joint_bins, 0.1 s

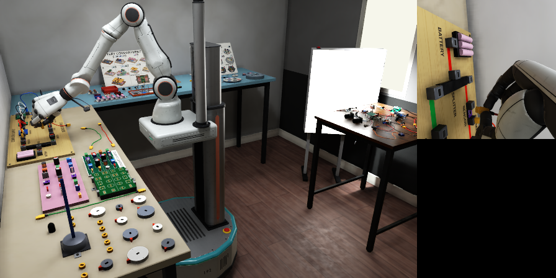R joints 20 14 129 -20 -25 -29, 647 -190 951, 40 -55 -73, 85 53 7, 0, tips 25 54 154, 26 78 156, 9 64 89, -15 61 79, -31 59 72. Torso joints 529. Base. Camera 606 1560 1516, -41 -82 -39, -89 45 -2

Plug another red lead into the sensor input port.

123 132 125 160 123 105 0 128 128 128 128 128 128 128 128 128 128 128 128 128 128 128 128 128 128 128
